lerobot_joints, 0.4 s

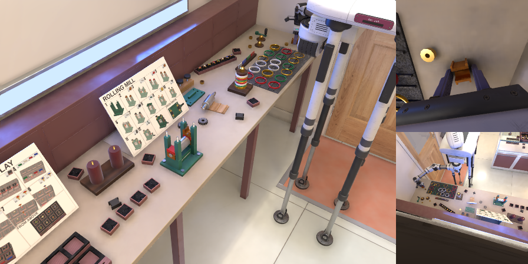R joints 91 85 -98 52 -89 81 -54, 520 -607 15, -1 1 -100, 26 -97 -1, 42. Torso joints 631. Base. Camera -197 1546 1110, 43 -61 -66, -82 -58 0
{"j1.pos": 91.4, "j2.pos": 85.0, "j3.pos": -97.8, "j4.pos": 52.4, "j5.pos": -89.2, "j6.pos": 81.4, "j7.pos": -53.9, "grip.pos": 38, "t1.pos": 631.2, "forward.pos": 0.0, "left.pos": 0.0, "turn_left.pos": 0.0}

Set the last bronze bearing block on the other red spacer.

{"j1.pos": 91.7, "j2.pos": 85.1, "j3.pos": -97.8, "j4.pos": 53.0, "j5.pos": -89.3, "j6.pos": 81.1, "j7.pos": -53.5, "grip.pos": 0, "t1.pos": 631.2, "forward.pos": 0.0, "left.pos": 0.1, "turn_left.pos": 0.0}
